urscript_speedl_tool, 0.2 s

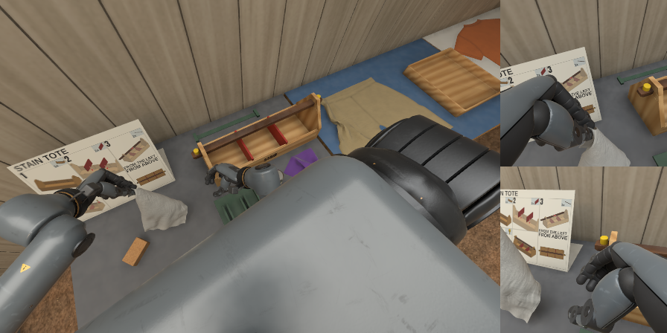R -124 648 237, -55 78 -31, -48 1 88, 32, tips 17 22 123, 26 71 124, 6 71 124, -13 40 66. L -330 528 187, 42 90 11, 53 -14 -84, 0, tips 15 -42 123, 24 -51 125, 6 -50 124, -14 -43 56. Base. Head -36 64. Camera 847, 0 90 44, 100 0 0

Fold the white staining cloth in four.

speedl(in_tool([0.000, 0.000, 0.000, 0.00, 0.00, 0.00]), a=5) # right
rq_move(169) # right
set_thumb([0.000, 0.000, 0.000]) # right
set_index([0.000, 0.000, 0.000]) # right
set_middle([0.000, 0.000, 0.000]) # right
set_ring([0.000, 0.000, 0.000]) # right
speedl(in_tool([0.059, -0.011, -0.116, -0.32, -0.57, 0.12]), a=5) # left
rq_move(254) # left
set_thumb([0.000, 0.000, 0.000]) # left
set_index([0.000, 0.000, 0.000]) # left
set_middle([0.000, 0.000, 0.000]) # left
set_ring([0.000, 0.000, 0.000]) # left
set_base([0.000, 0.000, 0.00])
set_head([0.00, 0.00])
